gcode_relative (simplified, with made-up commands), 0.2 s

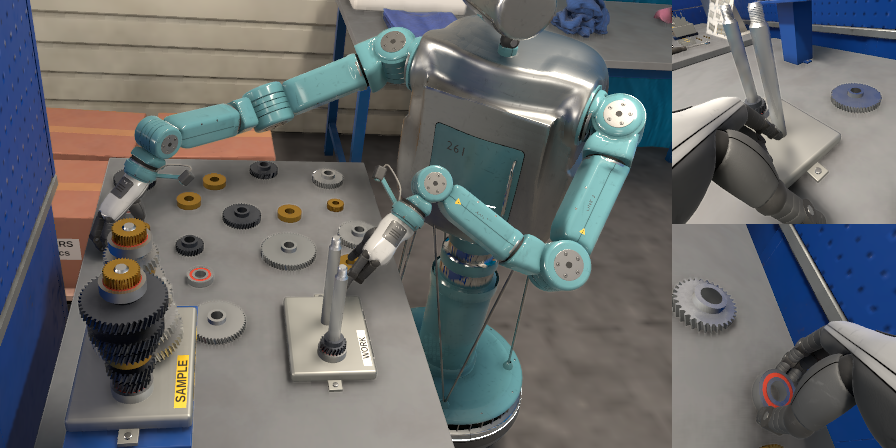R 670 -502 17, 0 -1 -100, 98 -18 0, 41, tips 15 20 124, 21 76 125, 4 75 125. L 525 -75 67, 18 -51 -84, -94 -33 0, 64, tips 15 6 124, 15 -100 125, 7 -44 74. Base. Camera 1452 382 879, -73 -39 -57, -52 85 10

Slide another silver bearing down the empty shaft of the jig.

T1 G91 G1 X0.0 Y0.0 Z0.0 A0.0 B0.0 C0.0 S26.0
T1 M100 (thumb) -0.1 1.3 -0.7
T1 M100 (index) -0.2 -2.2 -1.1
T1 M100 (middle) 0.3 -2.0 -0.2
T2 G91 G1 X-20.0 Y-38.4 Z-4.6 A-1.4 B-0.3 C0.1 S63.6
